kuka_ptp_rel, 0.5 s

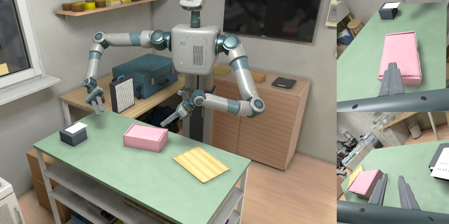R joints 47 90 -89 100 18 31 -87, 521 -481 149, 67 63 -39, 26 -70 -66, 29. L joints 42 29 -56 114 -118 61 -17, 554 -49 154, 20 -73 -65, -98 -18 -10, 0. Torso joints 808. Base. Camera 1900 463 1000, -83 -30 -47, -33 94 -2

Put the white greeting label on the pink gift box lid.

R: PTP_REL {A1 -7.38, A2 -5.52, A3 -4.00, A4 -14.08, A5 23.62, A6 18.78, A7 21.53}
L: PTP_REL {A1 2.16, A2 -2.36, A3 0.53, A4 -4.96, A5 2.83, A6 1.70, A7 1.74}
L: GRIP(0.1)
